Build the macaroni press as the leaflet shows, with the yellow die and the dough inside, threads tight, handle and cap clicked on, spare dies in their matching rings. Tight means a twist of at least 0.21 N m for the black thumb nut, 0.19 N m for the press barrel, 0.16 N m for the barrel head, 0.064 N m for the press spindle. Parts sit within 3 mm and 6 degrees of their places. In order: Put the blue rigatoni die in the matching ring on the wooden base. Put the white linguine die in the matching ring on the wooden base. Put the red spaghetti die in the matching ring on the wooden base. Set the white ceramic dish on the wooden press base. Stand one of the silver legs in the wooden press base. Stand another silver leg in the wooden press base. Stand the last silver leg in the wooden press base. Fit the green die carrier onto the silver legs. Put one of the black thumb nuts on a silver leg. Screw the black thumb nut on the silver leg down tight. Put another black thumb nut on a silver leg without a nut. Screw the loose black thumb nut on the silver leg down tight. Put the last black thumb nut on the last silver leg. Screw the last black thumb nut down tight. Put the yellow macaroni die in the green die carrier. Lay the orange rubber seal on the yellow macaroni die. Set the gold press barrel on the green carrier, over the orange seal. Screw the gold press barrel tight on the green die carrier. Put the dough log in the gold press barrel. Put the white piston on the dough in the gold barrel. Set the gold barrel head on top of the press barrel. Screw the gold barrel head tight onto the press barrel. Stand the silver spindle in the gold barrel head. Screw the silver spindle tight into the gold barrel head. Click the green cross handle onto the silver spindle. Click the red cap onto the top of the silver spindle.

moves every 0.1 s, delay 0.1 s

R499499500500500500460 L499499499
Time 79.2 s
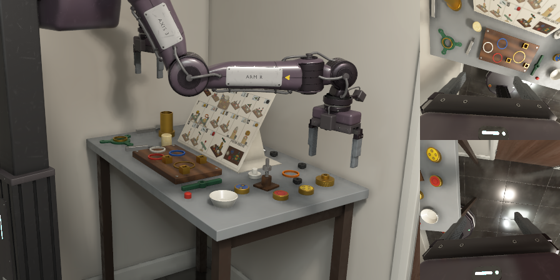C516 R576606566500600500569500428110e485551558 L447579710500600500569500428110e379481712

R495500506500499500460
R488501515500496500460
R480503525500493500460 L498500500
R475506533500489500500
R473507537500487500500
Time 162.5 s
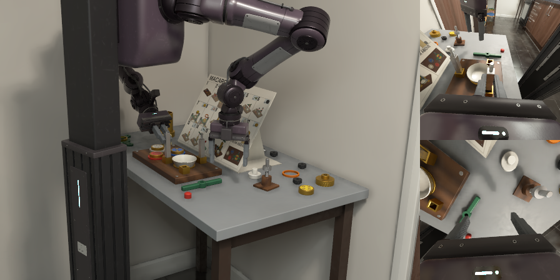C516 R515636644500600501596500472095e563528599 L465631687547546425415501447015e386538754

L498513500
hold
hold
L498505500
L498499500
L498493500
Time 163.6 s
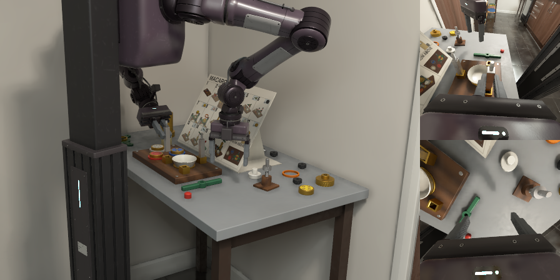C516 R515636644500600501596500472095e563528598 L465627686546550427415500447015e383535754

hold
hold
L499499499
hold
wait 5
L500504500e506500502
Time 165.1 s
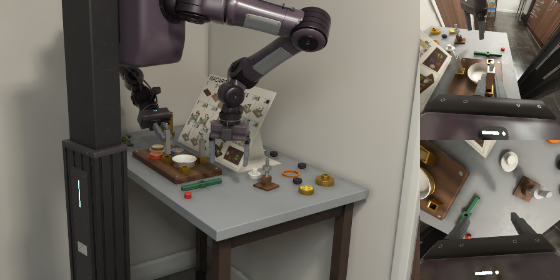C516 R515636644500600501596500472095e563528599 L465630687546551427415501447015e385536754

hold
hold
hold
L500506499
L500511499
L500510500
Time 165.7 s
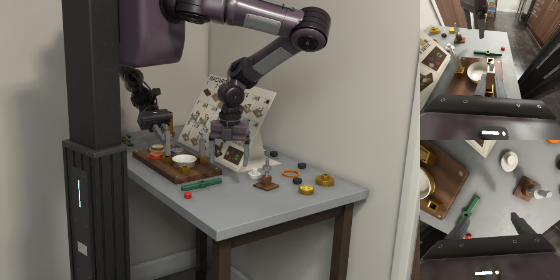C516 R515636644500600501596500472095e563528599 L465632687546551427415501447015e385537754

L499510501
hold
L499510500
hold
hold
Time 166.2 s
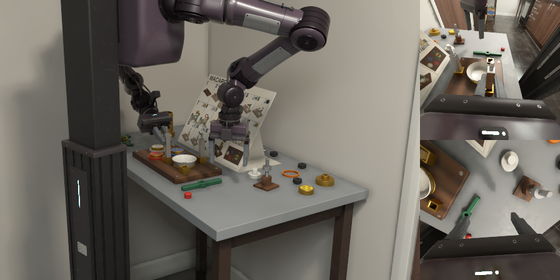C516 R515636644500600501596500472095e563528599 L465632687547548425415501447015e386538754

L499505500
L499499500
L499493500
L499487500
L499485499
L499487499
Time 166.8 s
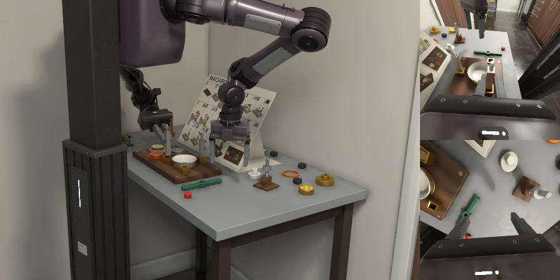C516 R516636644500600501596500472095e563528599 L465630687546551427415501447015e384536754

L499492499
hold
hold
hold
hold
hold
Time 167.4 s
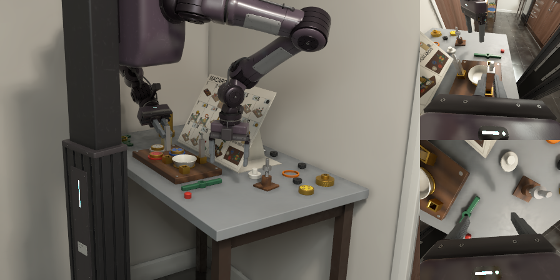C516 R515636644500600501596500472095e563528599 L465626687546551427415501447015e383534754

hold
L498505501
L498510501499500500500
L498509500
L499506500
L499505500
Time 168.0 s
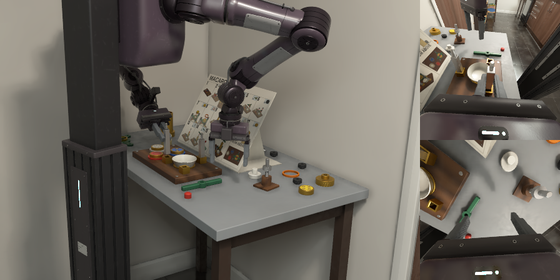C516 R515636644500600501596500472095e563528599 L464630687546550427415500447015e384536754

L499504499
hold
L500500499
hold
hold
L499506500
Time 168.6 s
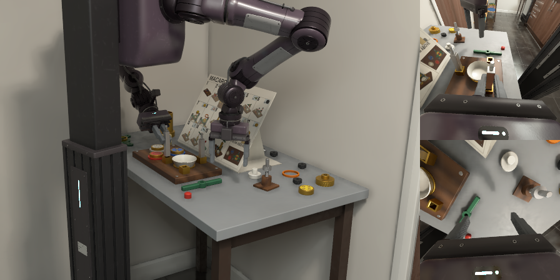C516 R515636644500600501596500472095e563528599 L464632687546550427415500447015e385537754

L499511500
L499510499
L500507499
hold
hold
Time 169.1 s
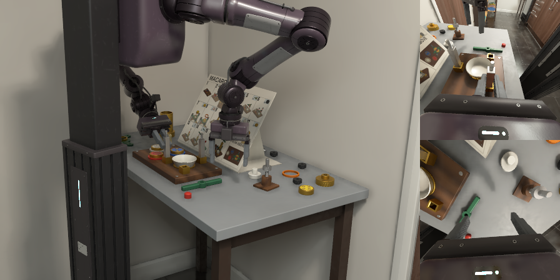C516 R515636644500600501596500472095e563528599 L464636687546550427415500447015e387540753

hold
L499500499500500500517
hold
hold
hold
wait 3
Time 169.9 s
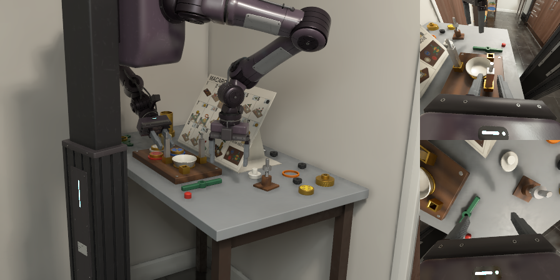C516 R515636644500600501596500472095e563528599 L464636687546550427415500447032e387540753

hold
hold
hold
hold
hold
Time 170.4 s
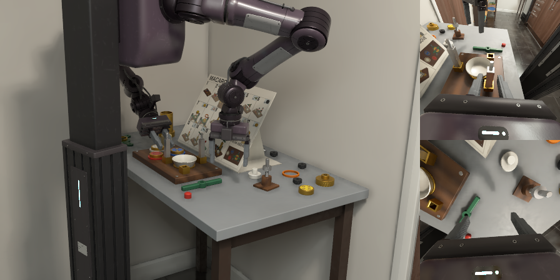C516 R515636644500600501596500472095e563528599 L464636687546550427415500447032e387540753

hold
R504498503502493500496 L494493510501500501540
R508496507504484501500 L487486521502500502540e486480503
R512495511505477502500 L481483530504498505540e479472502
R515494513507473502496 L477482534506497509540
R517493514509471501496 L475484536508496512540
